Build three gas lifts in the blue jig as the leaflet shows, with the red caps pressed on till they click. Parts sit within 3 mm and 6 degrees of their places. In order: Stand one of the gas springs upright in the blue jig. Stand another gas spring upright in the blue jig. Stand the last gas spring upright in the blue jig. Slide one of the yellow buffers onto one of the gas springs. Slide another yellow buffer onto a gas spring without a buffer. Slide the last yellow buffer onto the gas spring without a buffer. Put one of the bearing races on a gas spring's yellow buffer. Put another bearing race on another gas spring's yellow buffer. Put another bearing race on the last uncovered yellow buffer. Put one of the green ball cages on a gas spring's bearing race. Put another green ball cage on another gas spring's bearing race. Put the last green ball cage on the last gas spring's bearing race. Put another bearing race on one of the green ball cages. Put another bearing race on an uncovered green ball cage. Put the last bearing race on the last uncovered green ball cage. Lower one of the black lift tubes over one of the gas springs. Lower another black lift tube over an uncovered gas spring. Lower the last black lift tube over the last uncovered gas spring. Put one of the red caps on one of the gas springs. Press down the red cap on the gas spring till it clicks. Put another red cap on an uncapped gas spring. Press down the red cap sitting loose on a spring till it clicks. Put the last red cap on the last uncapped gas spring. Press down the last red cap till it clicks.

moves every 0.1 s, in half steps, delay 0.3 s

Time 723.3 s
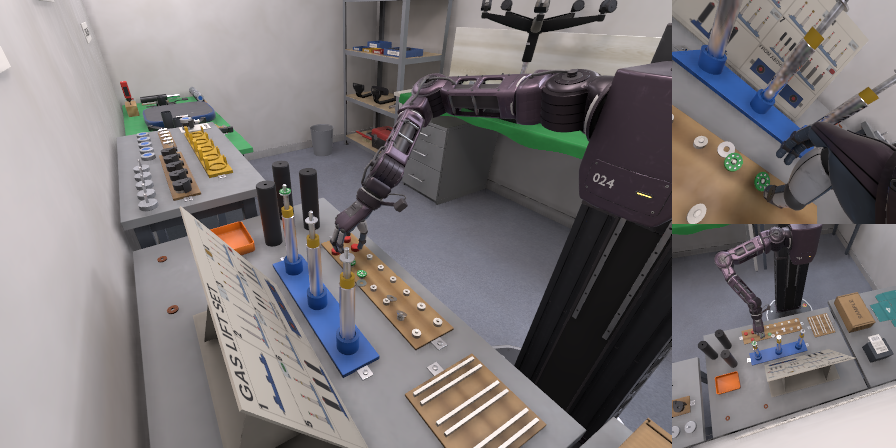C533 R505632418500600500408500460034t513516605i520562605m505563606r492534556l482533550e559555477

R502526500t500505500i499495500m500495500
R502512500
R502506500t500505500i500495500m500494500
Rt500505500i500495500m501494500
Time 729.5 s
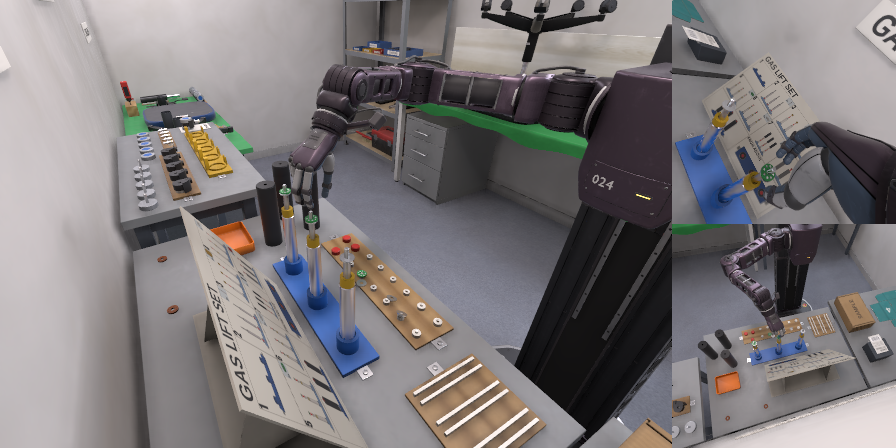C533 R493574392497600499433497426035t512515605i520563605m506563606r492534555l482533550e546542463

R555576542500528498500
R537596527502526496500
R525606517502524496500
R518610511500524498500
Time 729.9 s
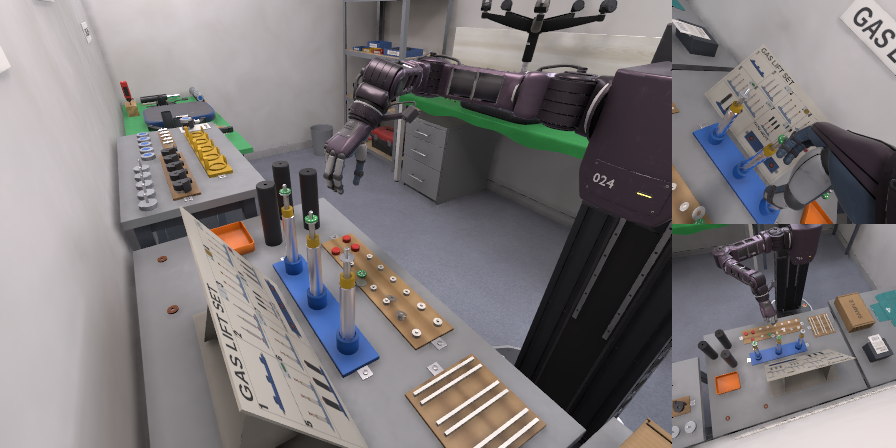C533 R506584403497600499421497439035t512515605i520563605m506563606r492534555l482533550e557543476

R514612508500524500500
R512612506500524498500
R512608506500522498500
R510600506500522500500
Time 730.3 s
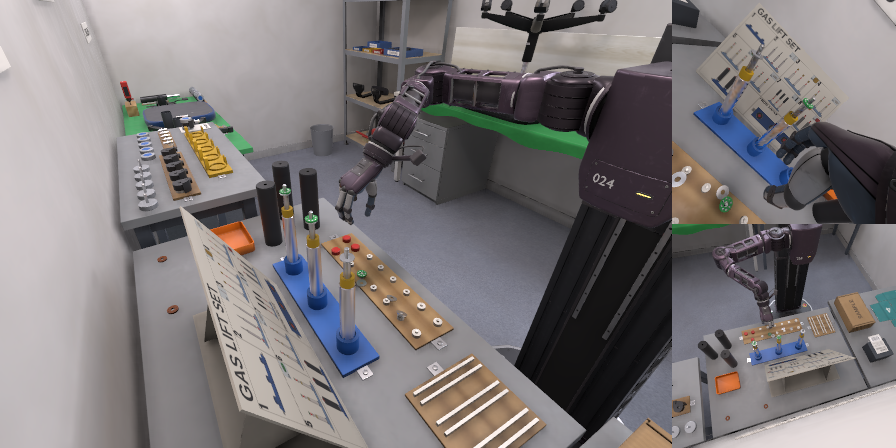C533 R509603405499600500413499451035t512515605i520563605m506563606r492534555l482533550e558549477

R510584506500518500500
R508560502500512500500
R504534500500508500500
R502514500
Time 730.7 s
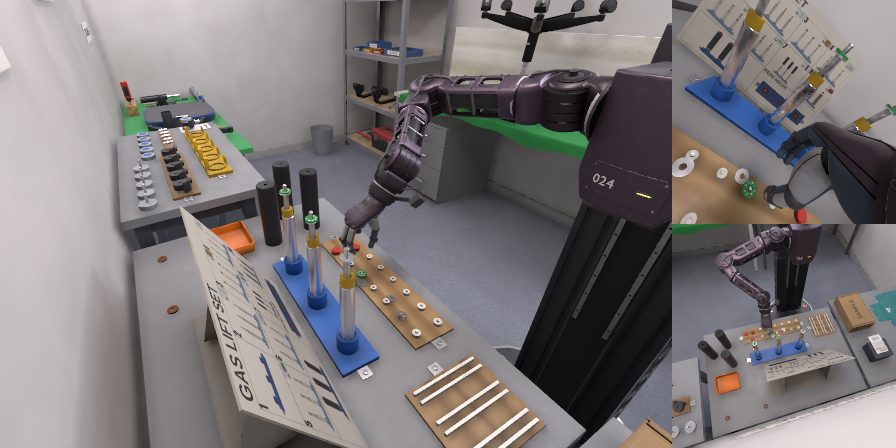C533 R511625407500600500406500466035t512515605i520563605m506563606r492534555l482533550e556555474

hold
hold
hold
hold
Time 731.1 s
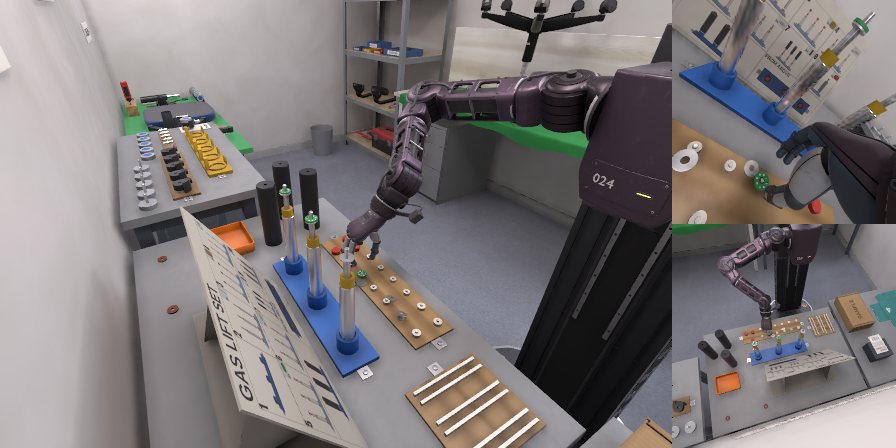C533 R512628407500600500405500468035t512515605i520563605m506563606r492534555l482533550e555557473

hold
R500498498
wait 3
R502514498e494498494
R502528498
R500540498
R502546500
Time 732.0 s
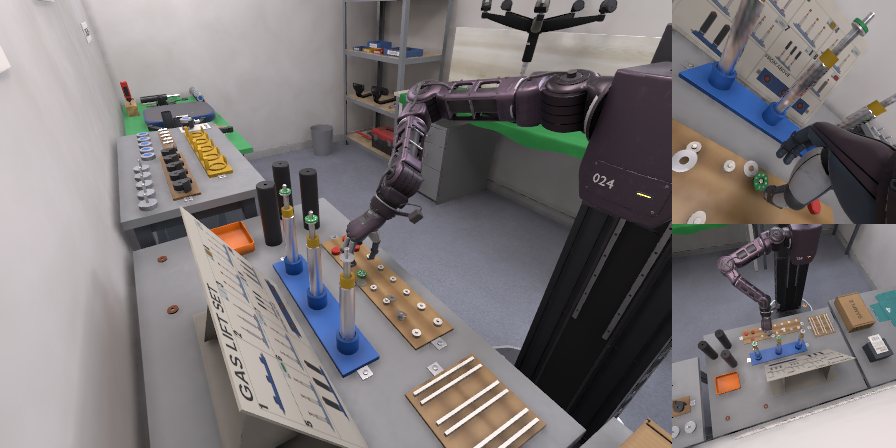C533 R511630407500600500405500468035t512515605i520563605m506563606r492534555l482533550e555557473

R502540500
R502526500t500506500i500495500m499494500
R502512498
R502506498t500506500i500495500m500494500
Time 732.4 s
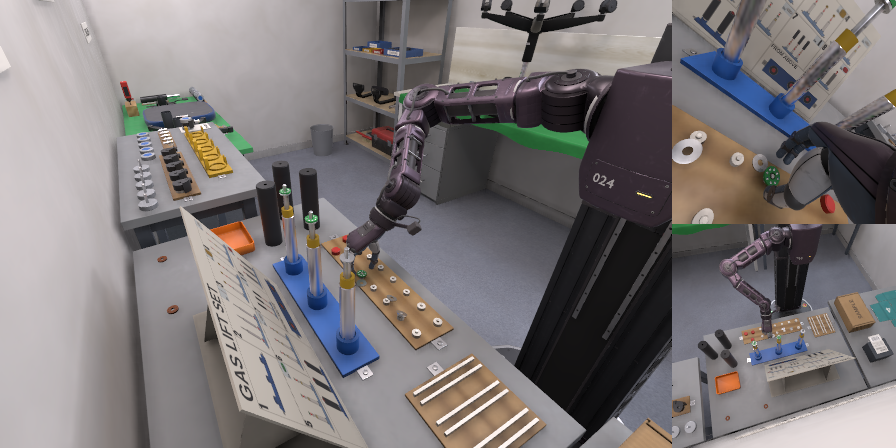C533 R511638407500600500405500468035t512516605i520562605m506563606r492534555l482533550e553560470

Rt500505500i500495500m500494500
Rt500505500i500495500m500494500
Rt500505500i500495500m500494500
Rt500500499i500494500m500499499
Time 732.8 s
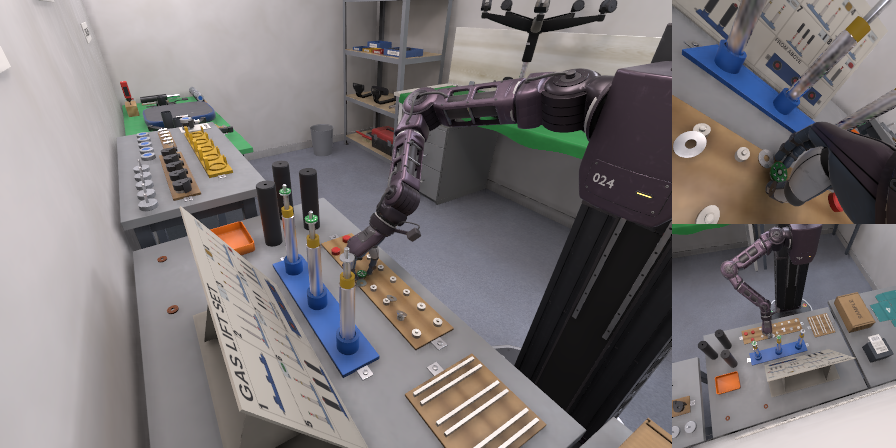C533 R511639407500600500405500468021t513522605i520556605m505555606r492534555l482533550e553561470

Ri500494500
Rt500505499i499499500m500496499
Rt501511498i499499499m500494498r500500499l500500499
R502490500m500495499r500500497l500500498
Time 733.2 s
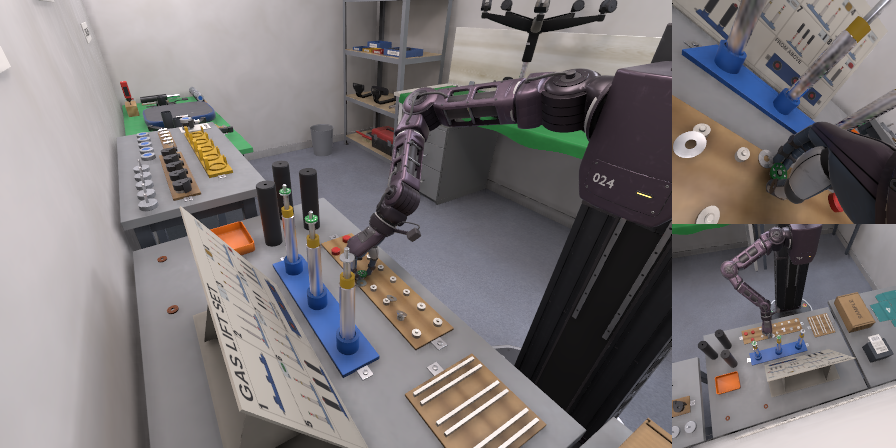C533 R511639407500600500405500468018t513521604i521551606m505554606r492534555l482533550e553561470

R502474500t501509498i500498499
R500452494502498500500i500497499m500495498l500500498
R498430488502492500500t500508498r499500498l500500498
R495412474500486500500m499494498
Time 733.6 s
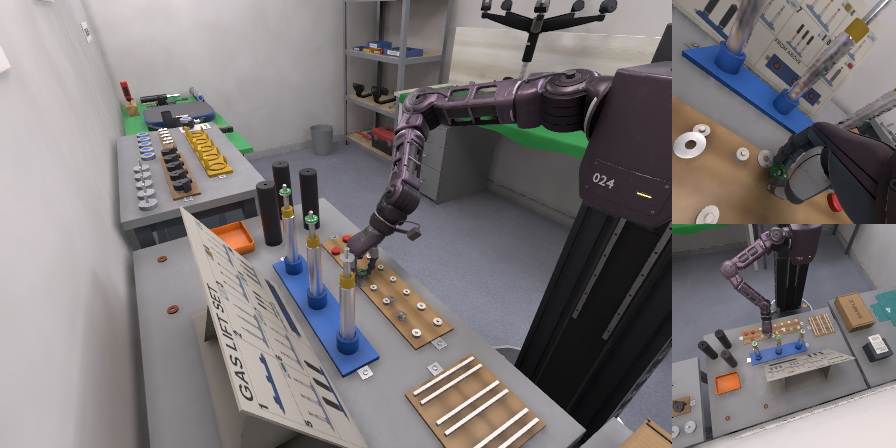C533 R511637407500600500405500468017t513524605i520552606m506554606r492534553l482533548e554560471

R493398458500478500500i499497499r500501498l500501498
R492396448500472500500
R490394442500468500500m500494498
R490396440500466500500t500509498r500501499e479466479
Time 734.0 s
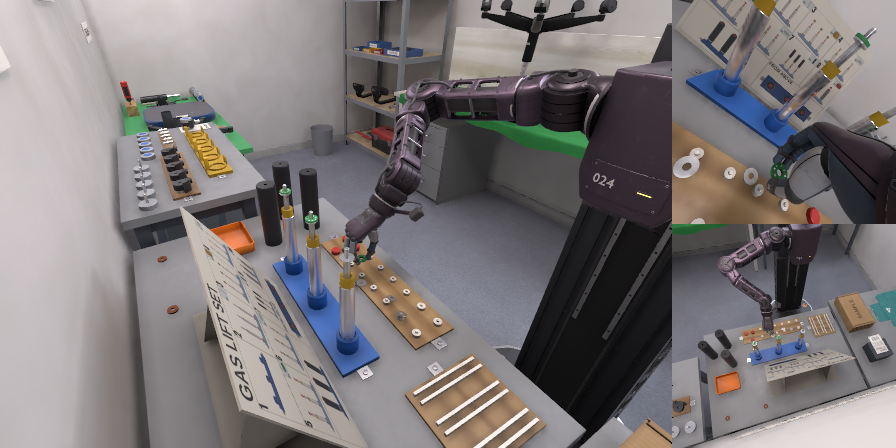C533 R510621402500600500408500460016t513524605i520552605m505553606r491534551l482533546e554554472

R490398440500466500500e475462473
R490400436500466500500l500500499e471464467
R488402434500466500500e471464457
R489408426500464498500
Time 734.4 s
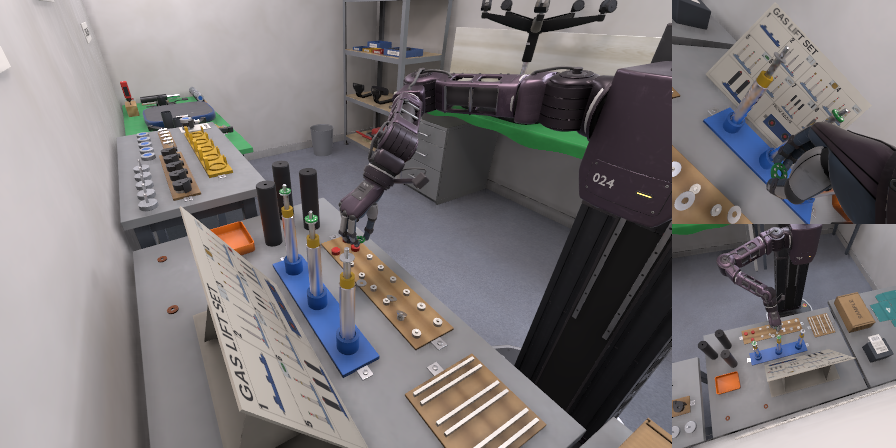C533 R508597389500600500422500437016t513524605i520552605m505553606r492536550l482534545e550548468

R487416417500462500500i499496499r500500499
R485432409500462500500t499510498
R483454403500464500500
R485472411498470500500
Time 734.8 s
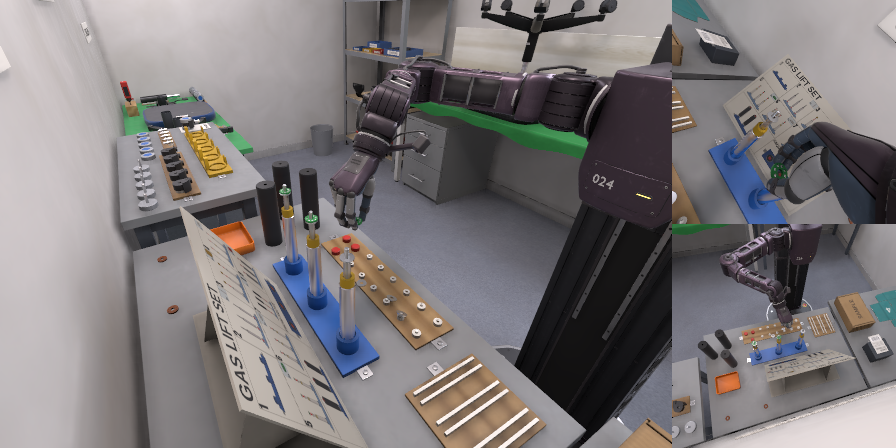C533 R505581376500600500438500422016t513524605i520552605m505553606r492536549l482534544e543541457

R490490434498480502500
R495498462500488502500
hold
R502500496
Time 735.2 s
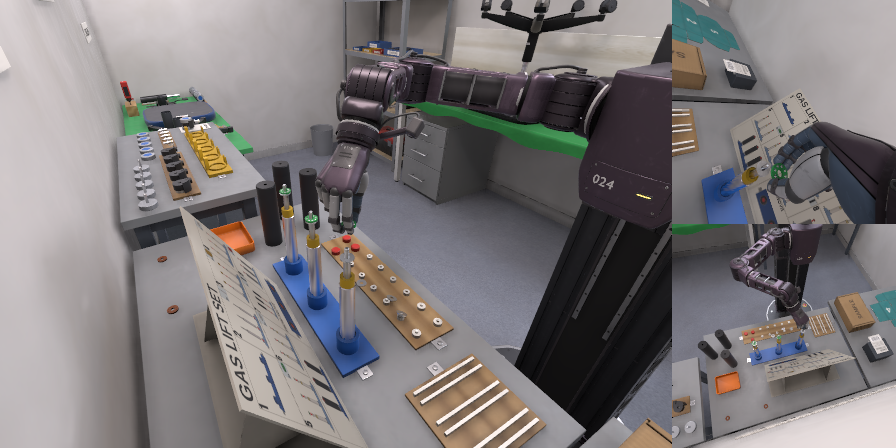C533 R502574359500600500456500410016t512524605i520551605m505553606r492536549l482534544e537538442

hold
hold
hold
hold
hold
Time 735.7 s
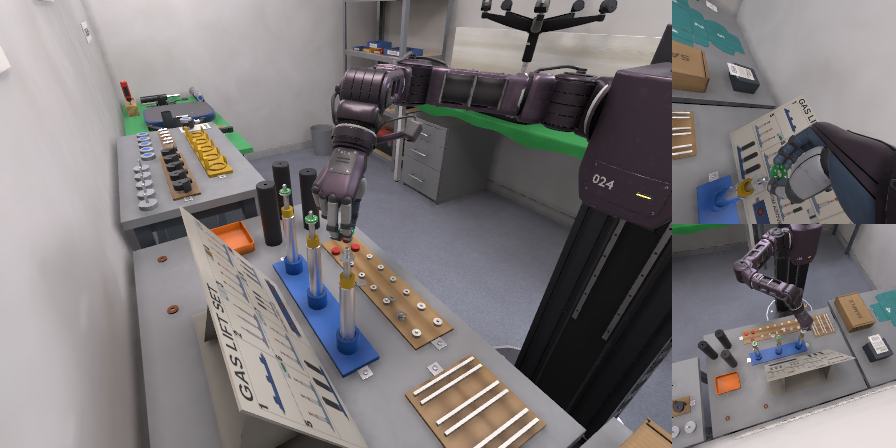C533 R502575357500600500458500409016t512524605i520551605m505553606r492536549l482534544e536539439

R504498500
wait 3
R504518498500500504500t501510497i500497499
R504534498500500508500
R504536498
R504528498500500504500
R504520498
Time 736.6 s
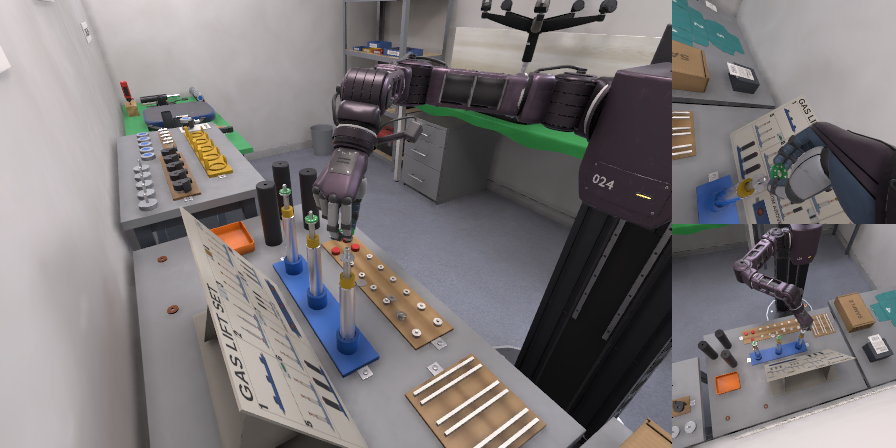C533 R502577357498600500458499409016t512524605i520551605m505553606r492536549l482534544e536540440

R502516498
R502518500
R502518500t501507498m500495498
R504512500t500502500i500499500m500498500e500496500
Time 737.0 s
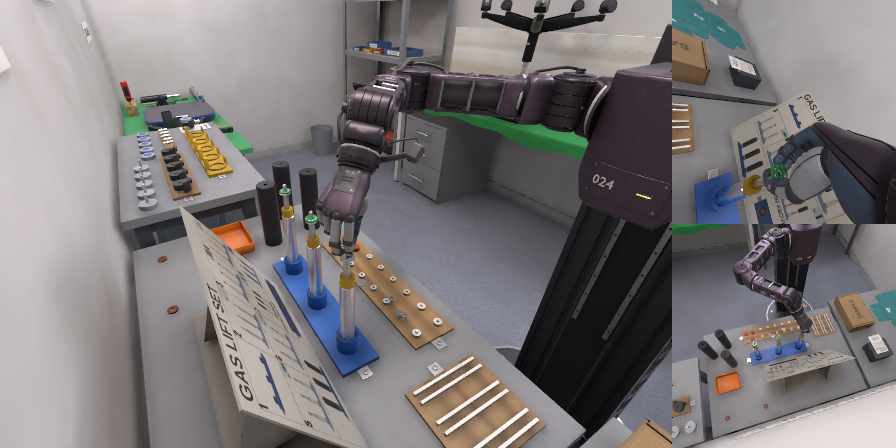C533 R502582357496600500458498409016t512524605i520552605m505553606r492536549l482534544e536542441

R504506498t500499500i500501500m500501500e500496500
Rt500497500i500504500m500503500
Rt500495500i500506500m500505500
Rt500491500i500510500m500511499r500499502l500500501
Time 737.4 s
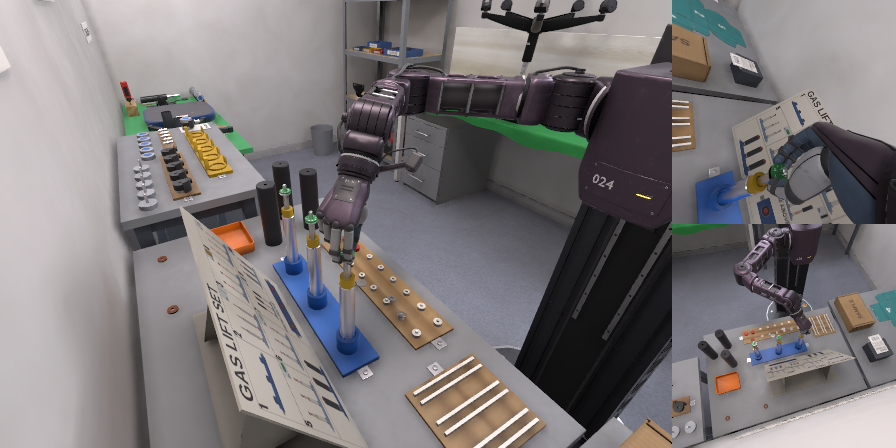C533 R502586357496600500458498409018t512523605i520552605m505554607r492536549l482534544e536543441

R502498500t500495500m500508499r500499504
Rm500504499l501499505
Rr500500503
R502488498l500499503
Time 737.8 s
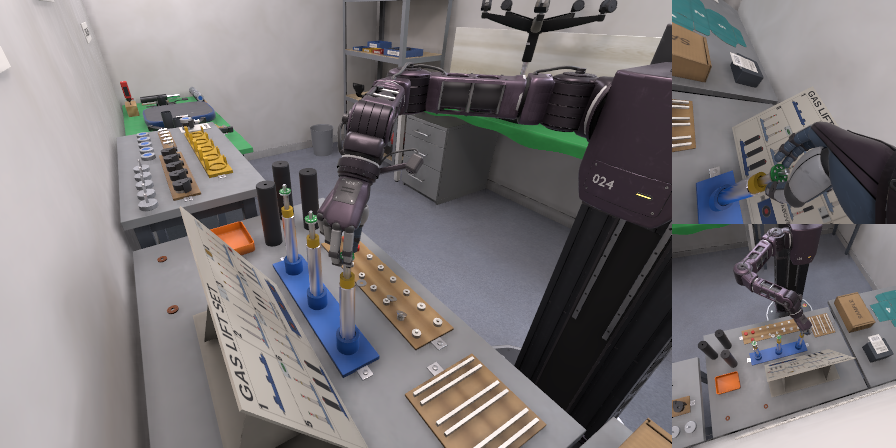C533 R502586357496600500458498409034t512515605i520561605m505563606r492535550l482534545e536543441

R502468498r500500502l500500502
R502454498
R504456500
R504468500r500499501
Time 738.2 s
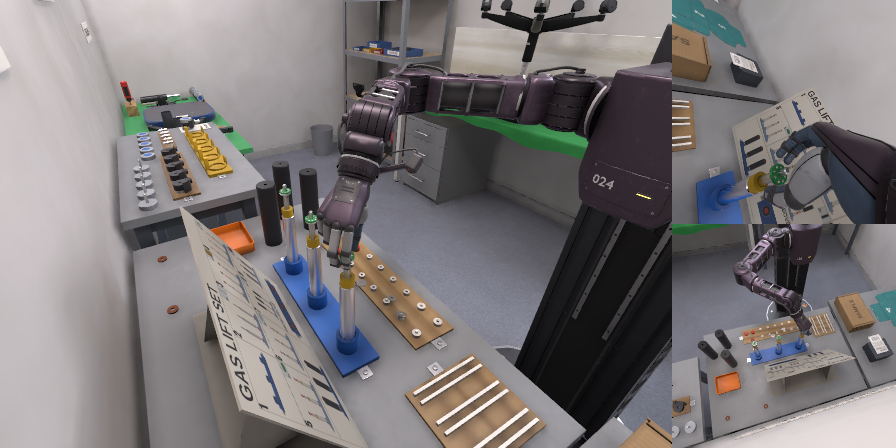C533 R502584357496600500458498409035t512515605i520563605m505563606r492535553l482533549e536542441

R502484500
hold
R502498498
hold
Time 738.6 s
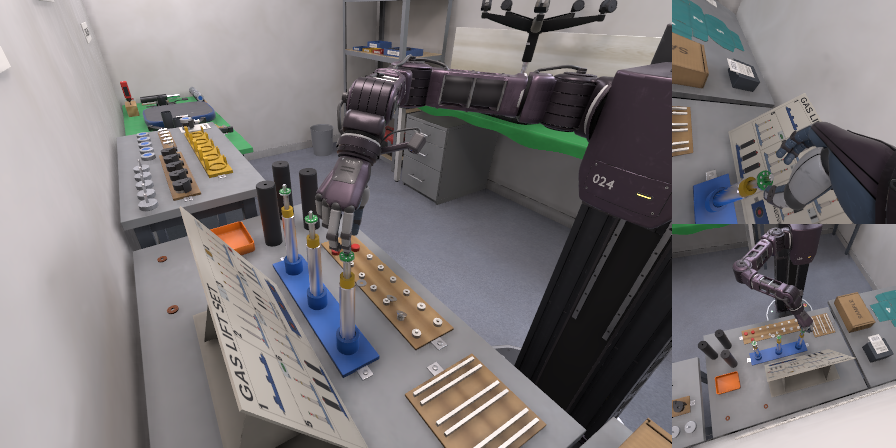C533 R502577357496600500458498409035t512515605i520563605m505563606r492534555l482533550e536539441

hold
Rt500498500i499504501m500496498
Rt500490501i497512501m499485489
Rt500481500i496519500m499475472
Rt501477499i496521498m500479465
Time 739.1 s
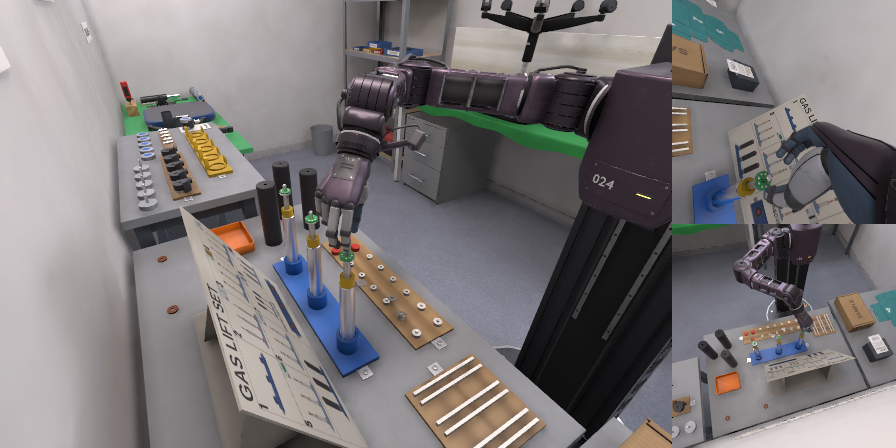C533 R502577357496600500458498409036t512515605i520565606m505561604r492534555l482533550e536539440

Rt501483497i495515497m501489470
Rt500490498
Rt500496499m500499493
Rm500500497
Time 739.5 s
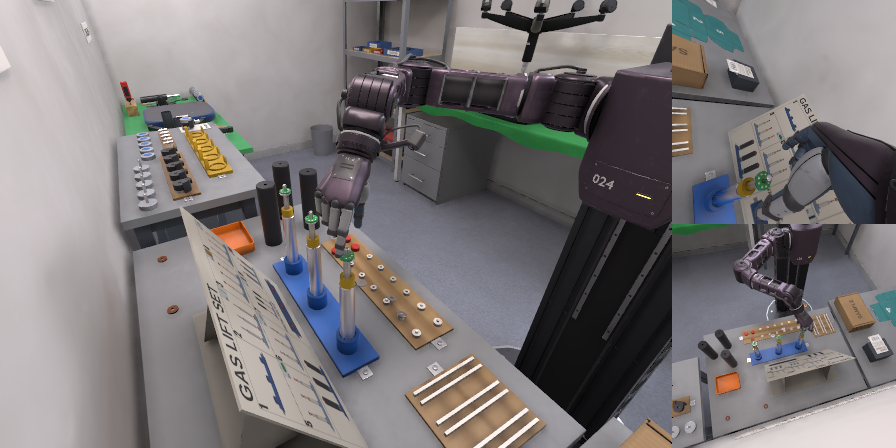C533 R502577357496600500458498409056t513493604i515586605m505537570r492534555l482533550e536539440

hold
Rm500500499
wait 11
R510486502500492504500t500508500i499490499
R518474509500482508500t500514496i500482490
R526472515498472510500t500516490i500483488
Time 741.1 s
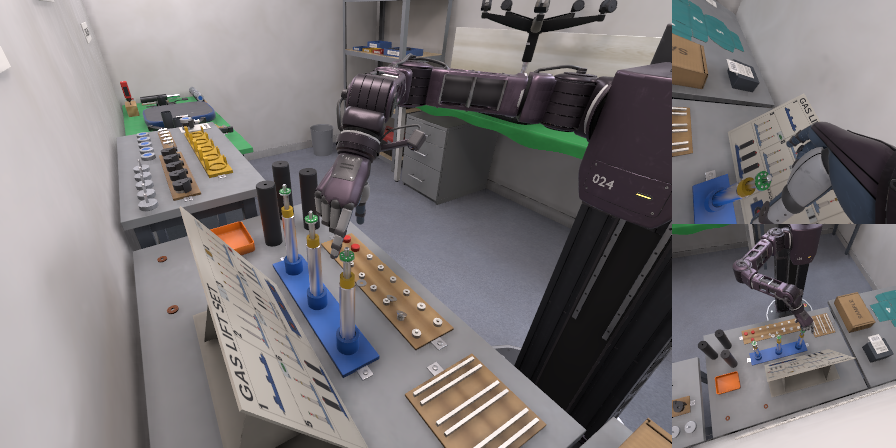C533 R502577357496600500458498409061t513490603i513589604m505537562r492534555l482533550e536539440

R531480519498466512500t500513487i501489489
R533498521498462512500t500511490i501491495
R535516521498462512500t501510495i501492499
R535538523498462514500t501508498
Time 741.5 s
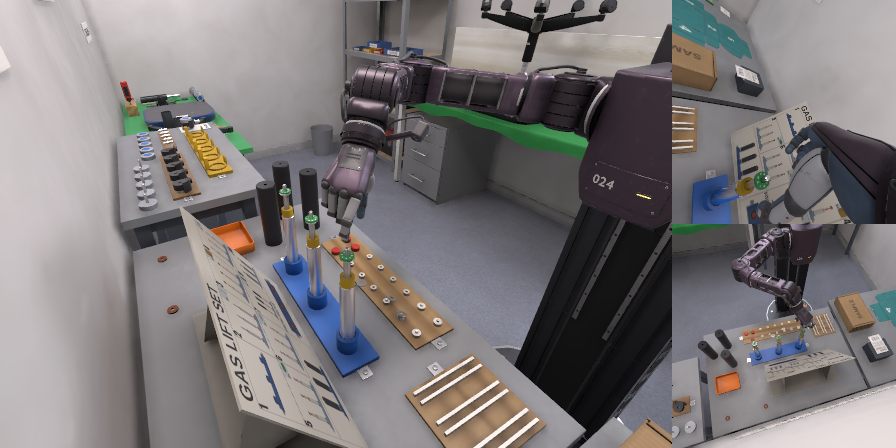C533 R505573359490600498471495404036t513505598i513570594m505537562r492534555l482533550e538539445

R535552523498462514500i500497500e517526541
R535566523498460512500t500502500e517526537
R533574523498460512500e517534533
R535580523498460514500e517536531
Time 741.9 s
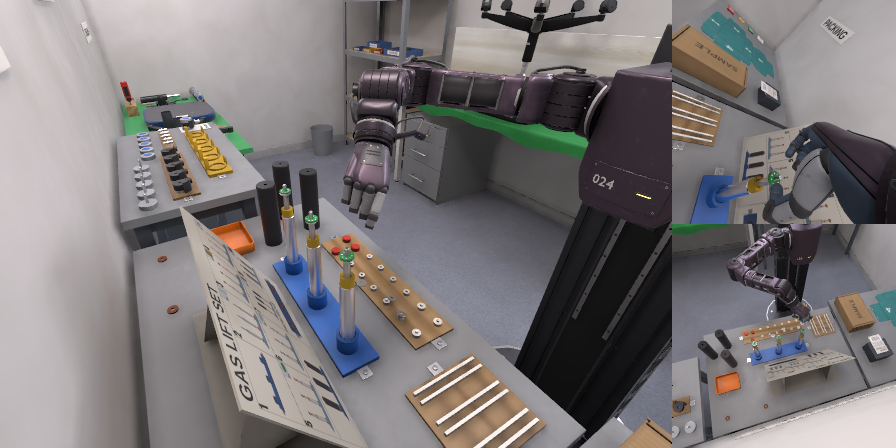C533 R512579364481598492502492400020t514517590i514561592m505537562r492534555l482533550e540544453

R535580521498462514500i501497499m500500499r500500499l500500499
R533578521498462514500i500500499m501500500r499500500l500499500
R533580523498460512500i500501500m500500501
R533580523498460514500m500500501r500500501
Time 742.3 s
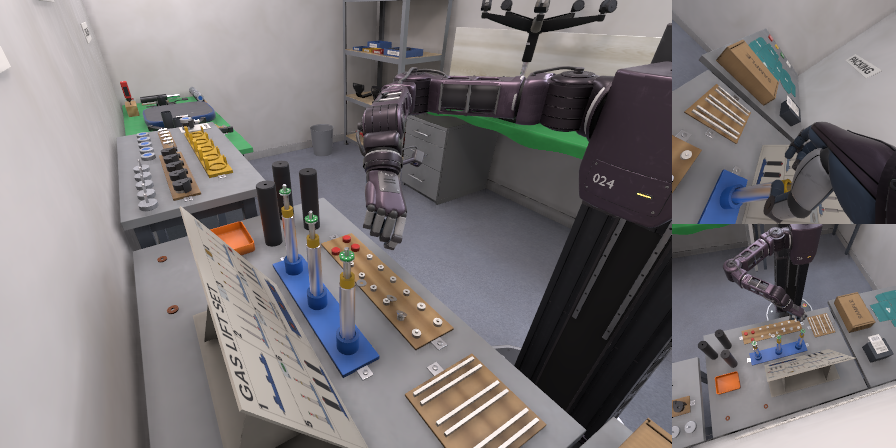C533 R519594369475596484530491405018t514517591i514560591m505537562r492534555l482533550e544550459

R533580523498460514500
R533578523498460514500t500501500l500501500
R533578523498462514500
R533576521498462514500
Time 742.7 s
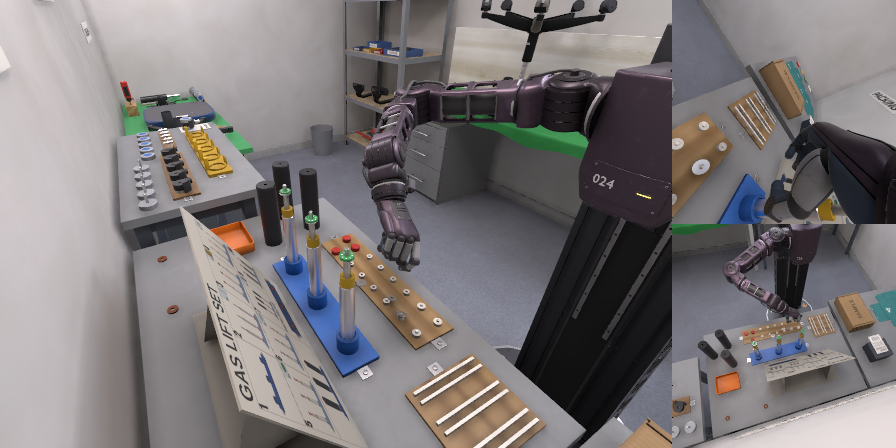C533 R524609373473593476552493415019t514517591i514561591m505537563r492533555l482532550e547558462

R529570519498466512500
R524554515498472510500
R516536511500482506500
R508518504500490504500
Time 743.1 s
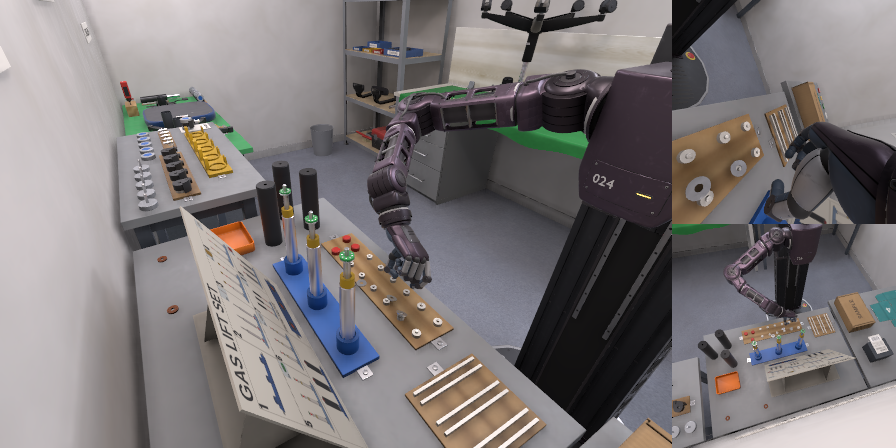C533 R531624377472590466573497432018t514518591i514561591m505537563r492534556l482533550e549564463

hold
hold
hold
hold
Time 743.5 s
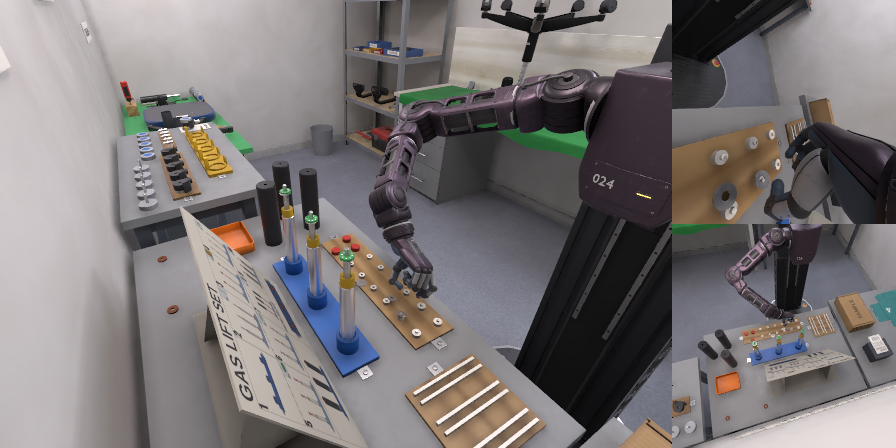C533 R533631379472588462581500441018t514518591i514561591m505537563r492534556l482533550e550567463

R498512492504498500500e490498488
R494526486506498502500
R489536480508498502500
R489540480508498502500
R491534484
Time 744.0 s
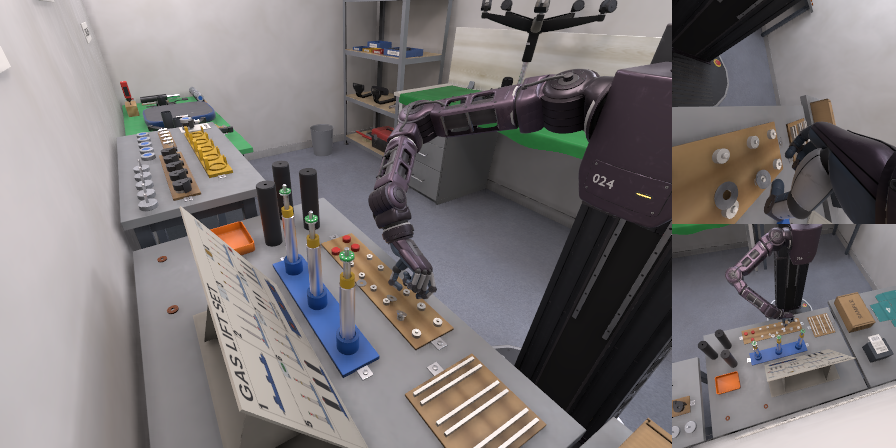C533 R533633378473589463581501442018t514518591i514561591m505537563r492534556l482533550e548567461

R494524490t501505500i501495500
R498512496
R500504498i500495500
Ri500495500
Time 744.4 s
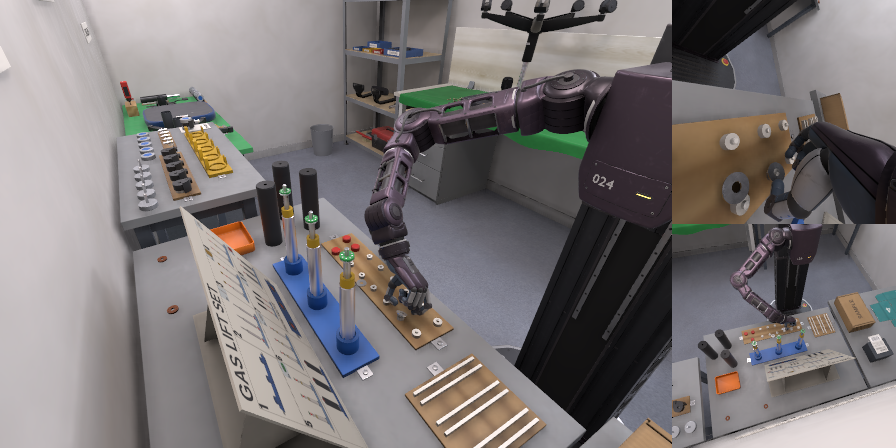C533 R530640375472590467582504443017t514519591i514560591m505537563r492534556l482533550e546571455

Rt500501500i500495500
Rt500501500i501495500
Rt499499499i500499499
Rt500502498i501497498m500500498r500500498l501500499
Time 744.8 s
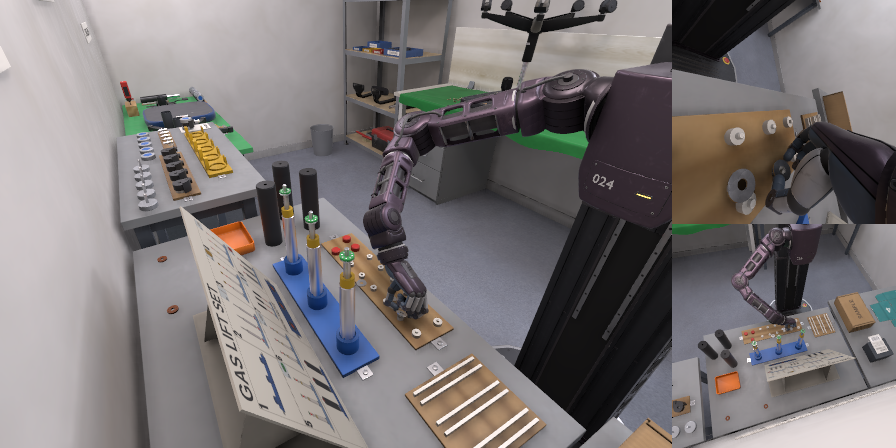C533 R530641375472590466582504442010t515523591i514555592m505537563r492534556l482533550e546571455

Rt500503498m500500497l501500498
Rt501505499i501496499r500500497
R500500498t500504499m500500497l500500498
Rt500503499m500500497r500500498l500500498
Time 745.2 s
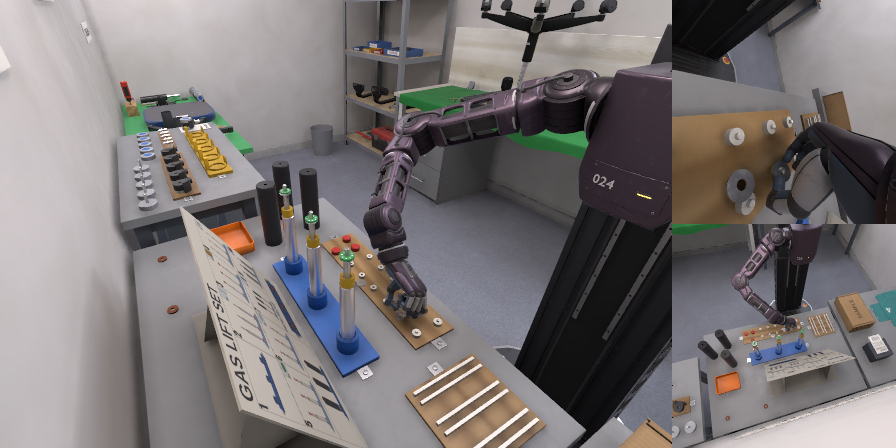C533 R530641375472590466582504442010t514523590i515553591m505537562r492534555l482533550e546571455

Ri500495498r500500498l500500498
Rm500500497r500500498l500500498
hold
Rm500500498r500501498l500501498
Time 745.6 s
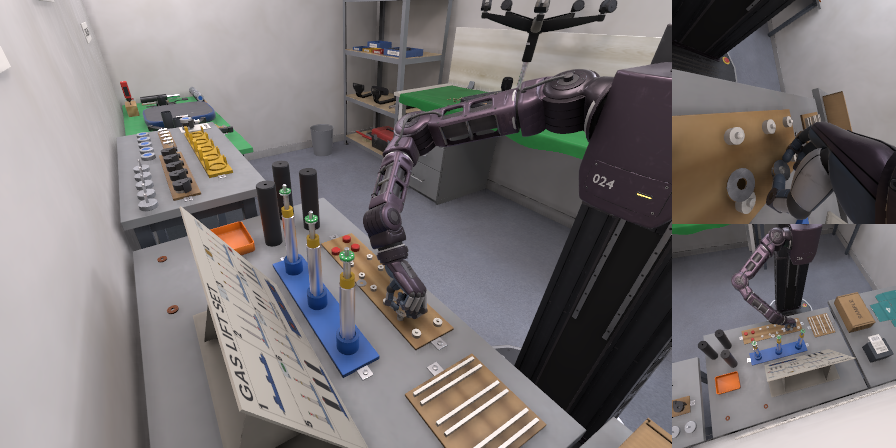C533 R530641375472590466582504442009t515524590i515554592m505537558r492533552l482533547e546571455

hold
hold
R500492498
R500478498m500501499r499501499
R500456498500502500500
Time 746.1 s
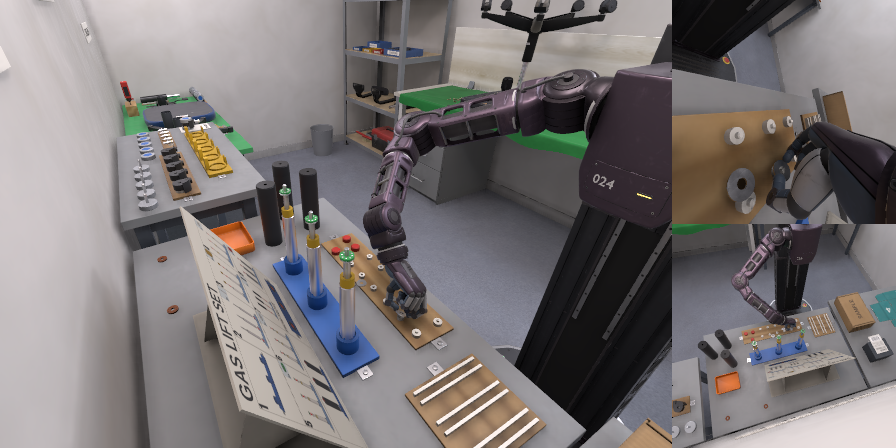C533 R530641375472590466582504442009t515524590i515554592m505537555r492534550l482534545e546571455

R498434496502508498500
R492422492502518494500
R486420488502528490500
R482428485502534488500e496462510
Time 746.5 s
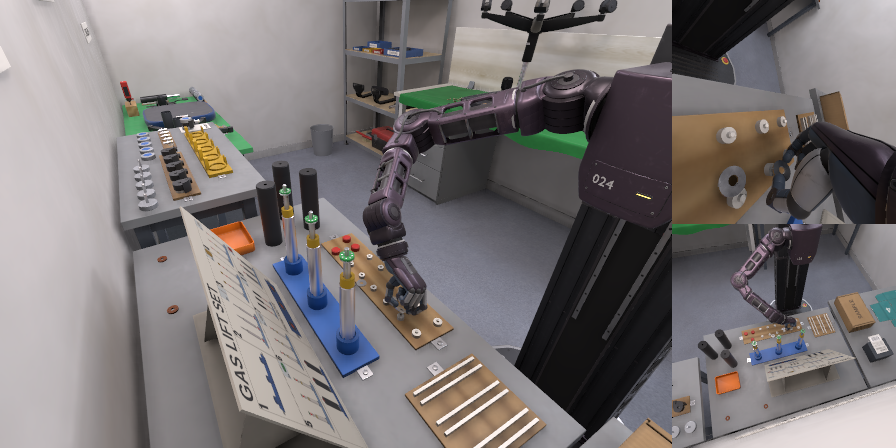C533 R529633374471590467580504441010t515523591i515554592m505538554r491535549l482534544e546568457

R480432485500536486500e494464504
R480436485500536486500
R480438485502538486500
R483436483502538488500
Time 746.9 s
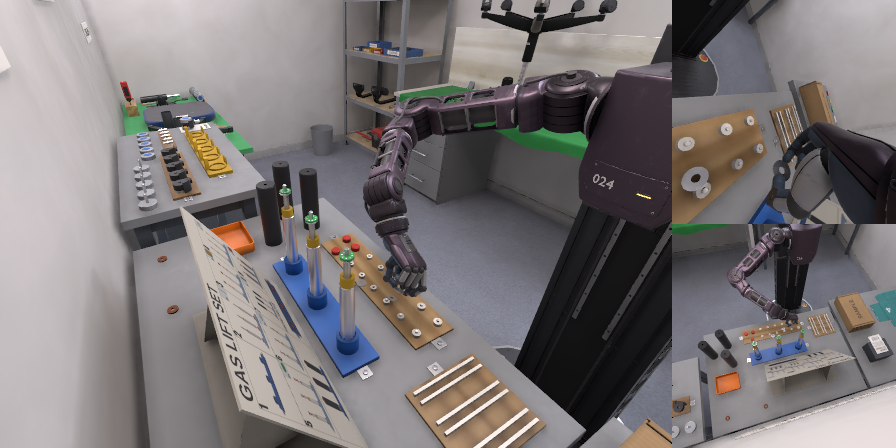C533 R526620372472592474568500427010t515523591i515554592m505538554r491535549l482534544e545560458

R483436483502536488500
R480438485502536488500
R480440485502536486500
R480438485500538486500
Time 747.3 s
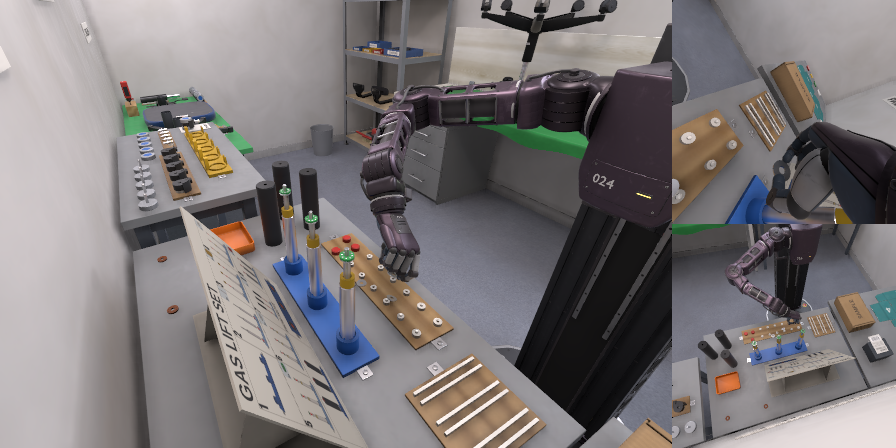C533 R522605370475595483544495410010t515523591i515554592m505538554r491535549l482534544e543555458

R480438485500538488500
R481438483502536488500e490466486
R479440483502536488500e491466482
R477444483502538488500e491466480
